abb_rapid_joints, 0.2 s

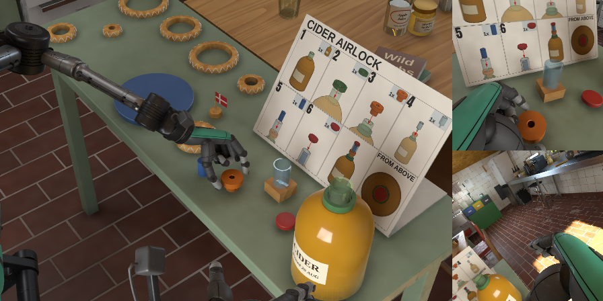R joints 35 44 38 122 70 -92 68, 481 -376 383, 51 74 -44, 82 -57 0, 96, tips 15 -12 123, 21 106 124, 4 106 125, -13 107 122, -28 104 102. L joints 68 56 -74 109 32 -44 101, 598 130 34, 21 -55 -81, -94 -34 -1, 39, tips 16 -10 125, 15 -84 126, 6 -44 74, -10 -40 66, -21 -39 60. Torso joints 175. Camera 306 -824 1061, 20 69 -69, 96 -29 0
T_ROB_R: MoveAbsJ [34.6,44.0,38.4,121.8,70.0,-92.0,67.6], vmax, fine, tool0;
T_ROB_R: g_MoveTo 96.0;
T_ROB_R: Set_thumb [14.9,-12.0,123.1];
T_ROB_R: Set_index [21.1,105.6,124.2];
T_ROB_R: Set_middle [3.9,106.3,125.3];
T_ROB_R: Set_ring [-12.6,106.7,121.6];
T_ROB_R: Set_little [-28.1,104.4,102.2];
T_ROB_L: MoveAbsJ [68.2,56.4,-74.2,108.6,31.8,-44.3,100.6], vmax, fine, tool0;
T_ROB_L: g_MoveTo 39.3;
T_ROB_L: Set_thumb [15.6,-9.5,124.5];
T_ROB_L: Set_index [15.3,-84.1,125.5];
T_ROB_L: Set_middle [6.0,-43.6,74.0];
T_ROB_L: Set_ring [-9.9,-40.0,66.1];
T_ROB_L: Set_little [-21.4,-39.2,59.5];
Set_torso [175.3];

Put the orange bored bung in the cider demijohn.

T_ROB_L: g_MoveTo 30.2;
T_ROB_L: Set_thumb [15.6,-17.5,124.5];
T_ROB_L: Set_index [15.3,-76.1,125.6];
T_ROB_L: Set_middle [6.0,-43.0,74.0];
T_ROB_L: Set_little [-21.5,-39.2,59.2];
